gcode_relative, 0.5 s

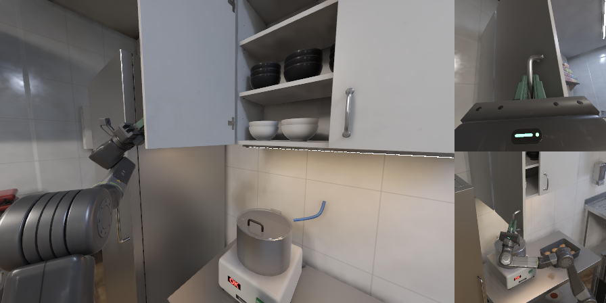R 421 -324 1511, -61 -49 62, -64 77 -1, 12. Camera -110 -72 1440, 63 -77 -10, -77 -63 0

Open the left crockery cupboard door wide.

G91 G1 X35.2 Y-9.9 Z0.0 A0.0 B-0.4 C-1.5 S0.0
